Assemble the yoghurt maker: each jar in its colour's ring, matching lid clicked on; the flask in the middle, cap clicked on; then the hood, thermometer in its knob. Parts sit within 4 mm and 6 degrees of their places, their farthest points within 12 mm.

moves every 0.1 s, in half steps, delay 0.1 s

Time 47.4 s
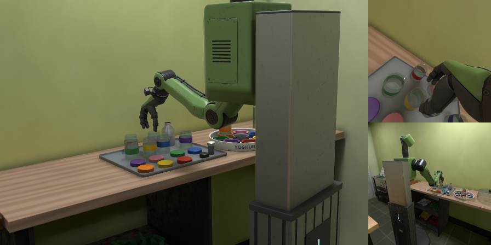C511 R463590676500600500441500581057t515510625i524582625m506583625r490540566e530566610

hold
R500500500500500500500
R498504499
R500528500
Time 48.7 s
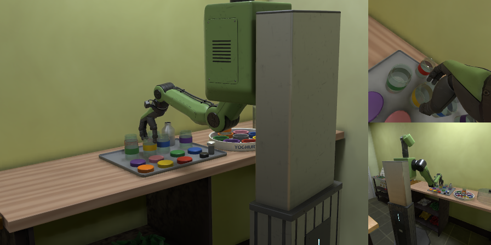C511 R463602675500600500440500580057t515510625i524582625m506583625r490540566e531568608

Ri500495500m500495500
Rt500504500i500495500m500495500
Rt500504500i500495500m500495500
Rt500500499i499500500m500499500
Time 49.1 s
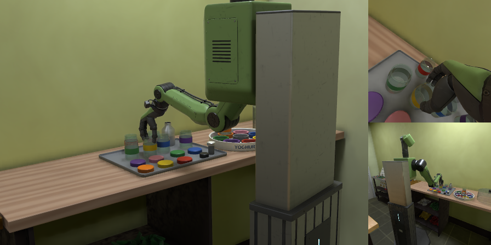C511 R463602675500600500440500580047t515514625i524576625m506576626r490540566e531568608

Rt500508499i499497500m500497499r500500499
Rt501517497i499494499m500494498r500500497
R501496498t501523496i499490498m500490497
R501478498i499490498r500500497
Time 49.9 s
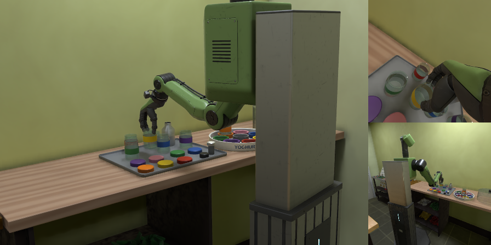C511 R463590675500600500441500581044t515516624i524575625m506575625r490540561e530567609

R527416508500512500500
R544452514498516499500r500501497
R559482519498522499500
R577504524498530499500
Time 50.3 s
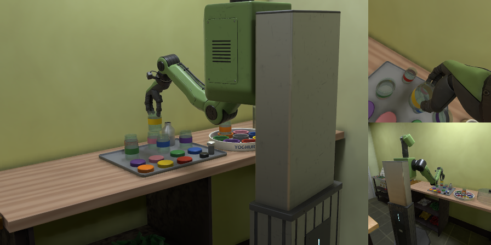C511 R471575678500600500450500586044t515516624i524575625m506575625r490542557e530563615

R591510528500536500500r500501499
R594512530500538500500
R594512530498538499500
R590512530498538499500
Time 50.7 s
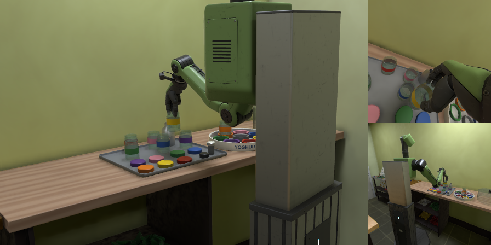C511 R492578685500600499478501597044t515516624i524575625m506575625r490543556e547566619

R586512528498538499500
R583510526500538500500
R581508525500538500500
R577508524498538499500
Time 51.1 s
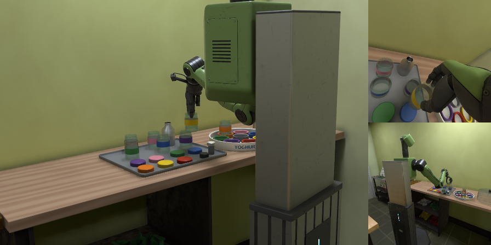C511 R508580690499600499503501600044t515516624i524575625m506575625r490543556e556565622

R576508523498538499500
R572508521501538498500
R570508520500538500500
R567508521500538500500
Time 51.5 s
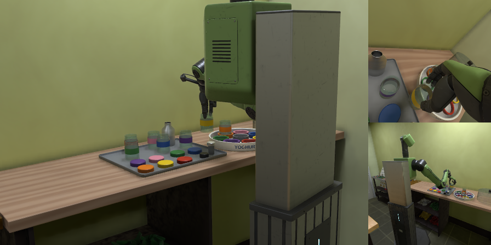C511 R523582695499600498531502595044t515516624i524575625m506575625r490543556e565563624

R566508520498538499500
R564506519498538499500
R562506518500538500500
R561506516501538498500
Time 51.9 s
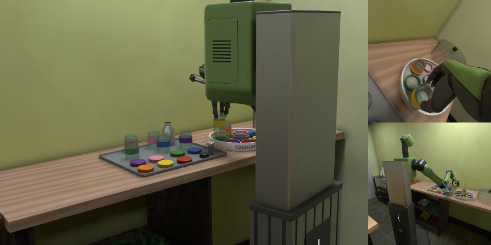C511 R537584699499600498557502582044t515516624i524575625m506575625r490543556e571559627

R559506515500538500500
R558504517500538500500
R557506516500538500500
R557506516501538498500
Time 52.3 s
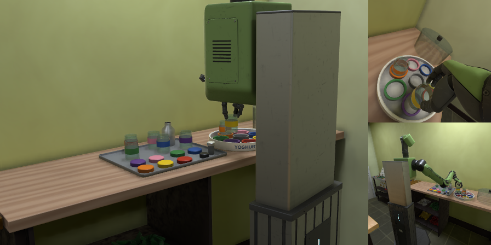C511 R550586703499600498578502562044t515516624i524575625m506575625r490543556e574556630

R558506517501538498500
R560506518501538498500
R565508518501540498500
R572512521501540498500
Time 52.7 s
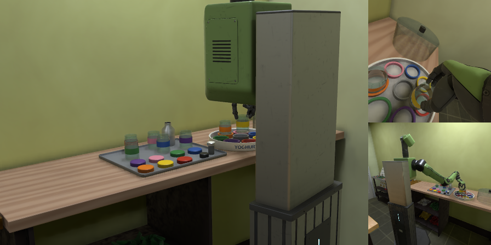C511 R562588707499600498593501537044t515516624i524575625m506575625r490543556e575552633

R577514524503536499500
R572514521503528499500
R559516515503518499500
R536508508
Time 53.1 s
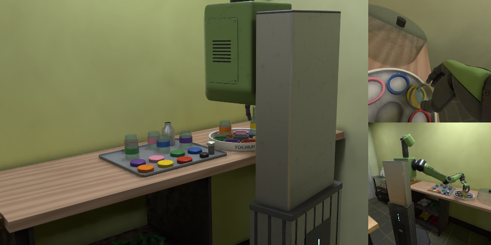C511 R578591712499600499599501513044t515516624i524575625m506575625r490543556e575546637

R511502501501502498500
hold
hold
hold
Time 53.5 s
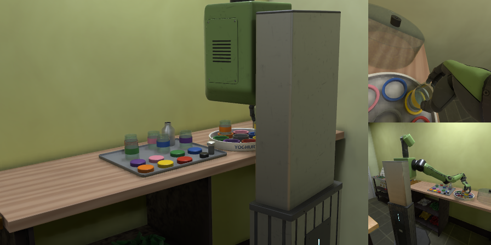C511 R581592713500600500599500511044t515516624i524575625m506575625r490543556e576545638

hold
R498508499500502500500
R499516497
R499520497500500500500
R499520497500498500500
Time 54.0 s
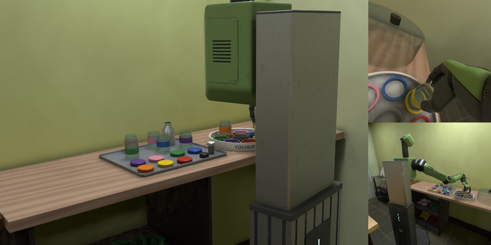C511 R581594712500600500599500511044t515516624i524575625m506575625r490543556e575545637

R500520500500496500500
R500518500500496500500
R500512500
hold
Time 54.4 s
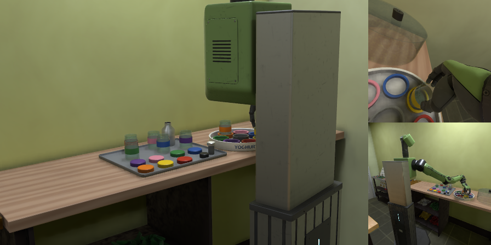C511 R581599712500600500599500513044t515516624i524575625m506575625r490543556e575546637

hold
R500498500t502517497i499492499m499492498
Rt501506500i500497500m500497500
Rt500499500i500501500m500501500
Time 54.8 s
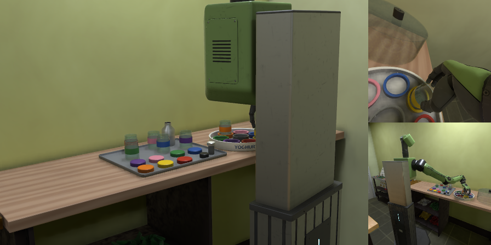C511 R581599712500600500599500513044t515516624i524575625m506575625r490543556e575547636

R498494499t500498500i500502500m501502500
R495474497500502500500t500497500i500503500m500503500
R488452497500504500500t500496500i500504500m500504500
R473452492500500500500i500505500m500505500r500499504
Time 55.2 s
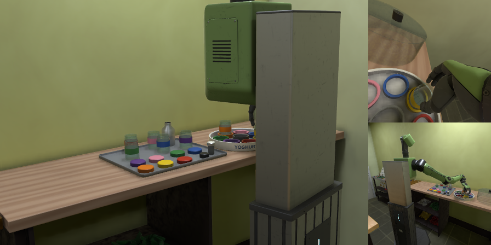C511 R580596712500600500599500512050t515513624i524578626m506578626r490543556e575546637

R455466483497492501500t500498500r500499505
R436484476497480501500r500499505
R426494474497468501500r500499506
R431500474499464502500r500499505
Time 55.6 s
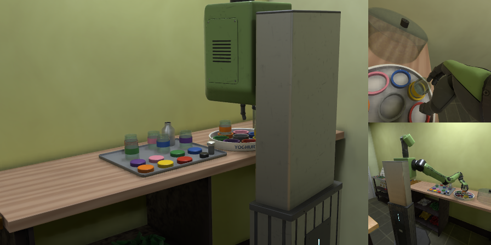C511 R569589708499600499598501522057t515510624i524582626m506583626r490541561e575548636

R436500476499464502500r500499504
R441500481499462502500
R444500482499462502500
R446500483499464502500
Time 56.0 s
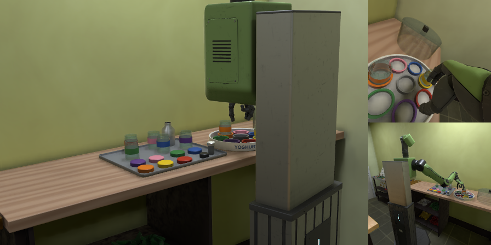C511 R556589703499600499588501548057t515510624i524582626m506583626r490540566e575554631

R448500484499464502500
R448500484500462500500
R449500482500462500500
R447500481499464502500
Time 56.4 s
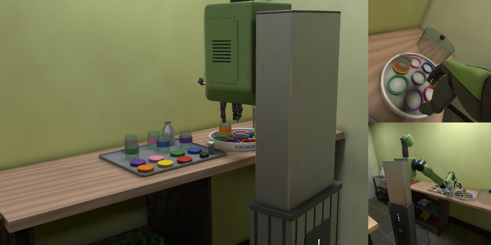C511 R545589699499600498571502570057t515510624i524582626m506583626r490540566e575558628

R447500481499464502500
R444500482500462500500
R442500481500462500500
R441500481500464500500
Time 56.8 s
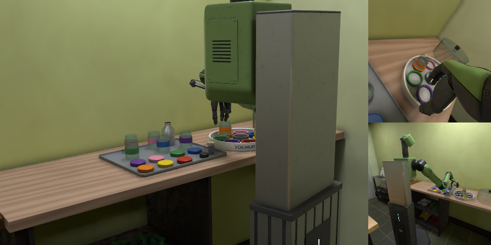C511 R534589695500600498549502587057t515510624i524582626m506583626r490540566e573562624

R440500478500464500500
R437500479500464500500
R435500478500464500500
R432500476500464500500
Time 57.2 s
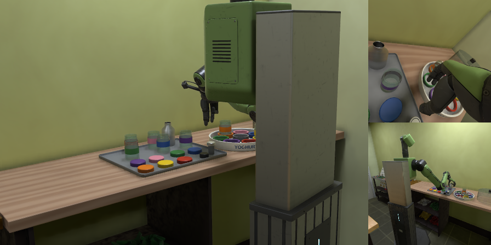C511 R521589691500600498523502597057t515510624i524582626m506583626r490540566e568565621

R430500475502464501500
R428498475502464501500
R424500473500464500500
R421500471500464500500
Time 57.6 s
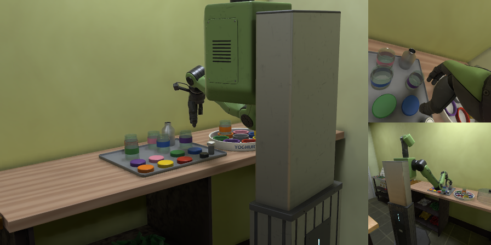C511 R504589685500600498492502600057t515510624i524582626m506583626r490540566e558569617

R419500470500464500500
R414500470502464501500
R413500469502464501500
R409500468502464501500
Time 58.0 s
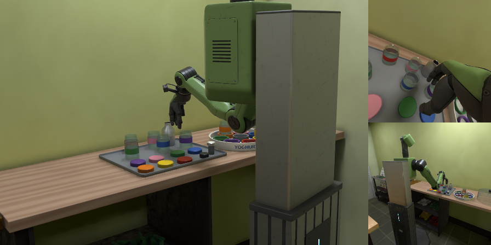C511 R486589679501600499465502594057t515510624i524582626m506583626r490540566e546570612

R406500464500464500500
R403500462500464500500
R398500463502464501500
R396502462502464501500
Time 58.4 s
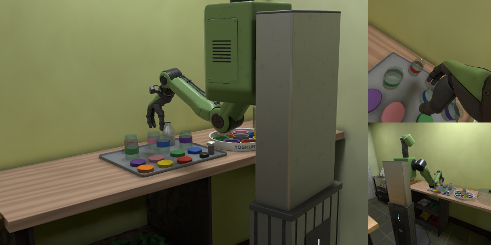C511 R468589672501600499444501583057t515510624i524582626m506583626r490540566e535569609

R400504463502468501500
R417508469501474503500
R438510477502482501500
R467506486500490500500
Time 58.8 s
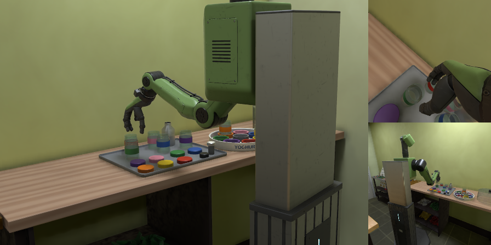C511 R449590665500600500427500568057t515510624i524582626m506583626r490540566e522564605

hold
hold
hold
R500526500
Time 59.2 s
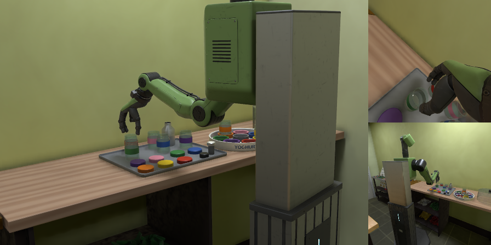C511 R446590664500600500425500566057t515510624i524582626m506583626r490540566e519563605

R500552500
R501556498
R503544499
R500524500
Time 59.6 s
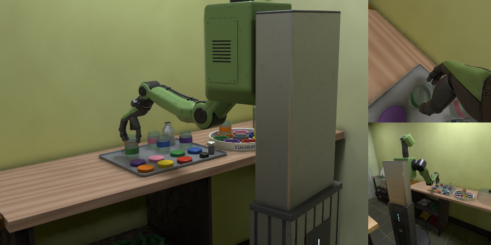C511 R446600664500600500425501566057t515510624i524582626m506583626r490540566e520565603

hold
hold
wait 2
Rt500504500i500496500m500495500
Rt500505500i500495500
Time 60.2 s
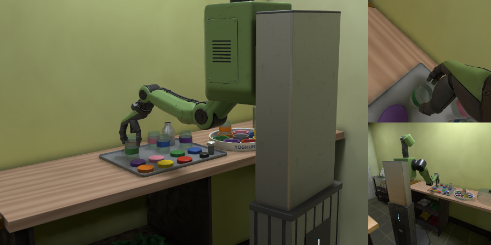C511 R446602664500600500425500566057t515510624i524582626m506583626r490540566e521565603

Rt500505500i500495500m500495500
Rt500504500i500495500m500494500
Rt500504500i500494500m500494500
Rt500503500i499498500m500498500
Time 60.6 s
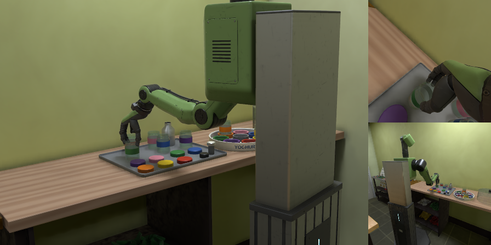C511 R446602664500600500425500566047t515514625i524577626m506576626r490540566e521565603

Rt501512498i499496499m500496498r500500498
Rt501521496i499492498m500493497r500500497
R500498500t501523496i499490498m500491497
R502480501t501522496i499488498m499488497r500500497
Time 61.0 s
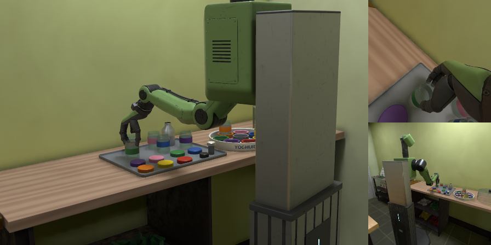C511 R446602664500600500425500566045t515517624i524576625m507576625r490540564e521565603

R505460503500502500500r500500497
R516442508500506500500
R528432516500510500500t501522495r500501497
R545436526500516500500
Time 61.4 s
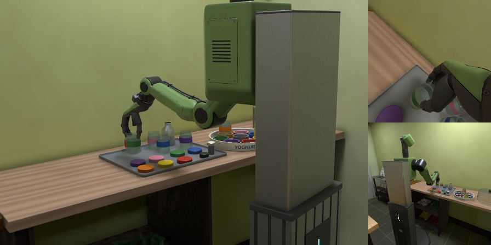C511 R449592665500600500427500568044t515516624i524576625m506575625r490540560e521564604

R561446536500522500500
R574460544500528500500r500501498
R583468549500532500500
R589478551498536499500
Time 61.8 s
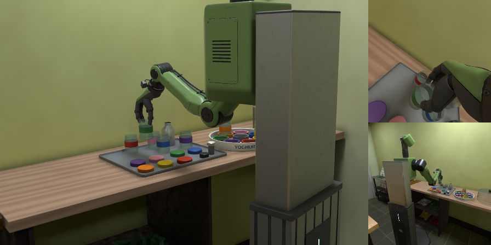C511 R462582674500600500440500580044t515517624i524576625m506575625r490542558e526564610

R590486552498536499500r500501498
R589494551501536498500
R589496551501536498500
R587496550500536500500
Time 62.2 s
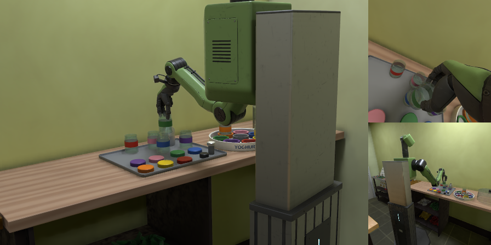C511 R481580685500600499464501593044t515517624i524576625m506575625r490543556e538564617

R585496549500536500500
R583498549500536500500
R583498549500536500500
R584498547500536500500
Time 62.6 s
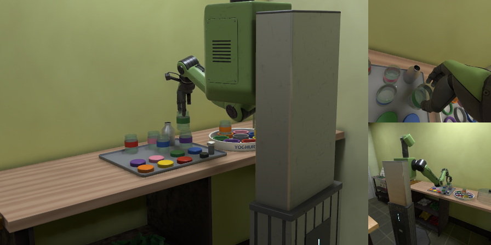C511 R499579695500600499491501600044t515517624i524576625m506575625r490543555e549562623

R584498547500538500500
R584500547500536500500
R583504549501536498500
R585510549500536500500
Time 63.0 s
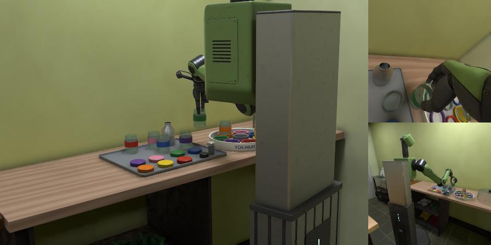C511 R517580706500600499518501598044t515517624i524576625m506575625r490543555e557558629

R584518547500534500500
R576530541503528499500
R562538532503520499500
R542544520500510500500
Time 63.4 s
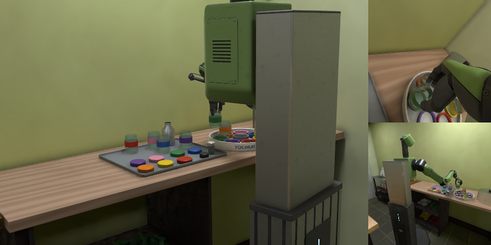C511 R533585716500600500540500591044t515517624i524576625m506575625r490543555e564554632

R523542511500504500500
R509528504
hold
R501498498
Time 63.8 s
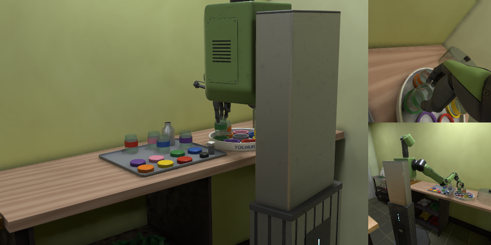C511 R538593718500600499543501590044t515517624i524576625m506575625r490543555e566554632

hold
hold
hold
R498512499500498500500
